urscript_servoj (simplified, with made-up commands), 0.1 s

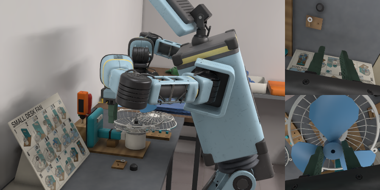R joints 122 21 -91 122 -81 87 113, 340 -37 227, 1 -1 -100, 22 98 0, 38. L joints 121 58 -91 128 99 -93 -111, 380 243 232, 0 0 -100, 1 100 0, 32. Torso joints 451. Base. Camera -1 1709 734, 18 -95 -26, -98 -19 5
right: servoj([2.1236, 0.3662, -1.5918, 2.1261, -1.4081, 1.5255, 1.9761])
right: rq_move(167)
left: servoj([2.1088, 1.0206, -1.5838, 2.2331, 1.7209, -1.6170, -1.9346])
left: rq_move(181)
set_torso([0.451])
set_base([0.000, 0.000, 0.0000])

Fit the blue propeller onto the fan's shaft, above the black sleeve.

right: servoj([2.1231, 0.3570, -1.5884, 2.1252, -1.4083, 1.5212, 1.9899])
right: rq_move(195)
